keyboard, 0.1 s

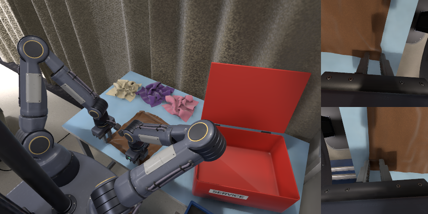R -98 851 481, 0 100 0, 53 0 85, 21. L -267 852 605, 0 100 0, -53 0 -85, 24. Base. Camera 868, 0 72 70, 100 0 0

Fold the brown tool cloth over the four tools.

L> x3
